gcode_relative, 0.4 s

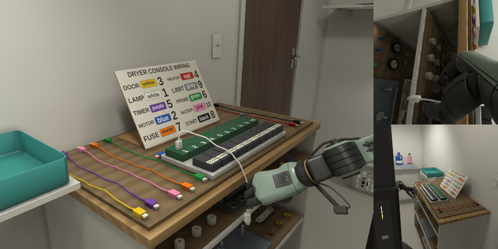R 341 -355 790, -41 -51 -75, 78 -63 0, 15, tips 20 32 149, 21 80 150, 8 52 90, -13 49 80. Base. Camera 1026 -36 1267, -72 -61 -32, -65 76 0

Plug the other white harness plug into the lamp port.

G91 G1 X6.8 Y-15.3 Z-28.8 A-6.5 B1.6 C-13.0 S15.1
